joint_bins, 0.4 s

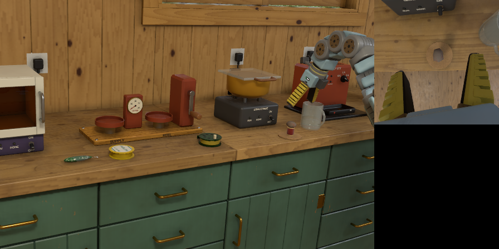R joints -11 17 32 18 58 -36 163, 766 -185 137, 40 8 -91, 20 -98 0, 92. Torso joints 337. Camera -519 1060 550, 82 -49 -29, -50 -86 6

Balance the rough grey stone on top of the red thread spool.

done
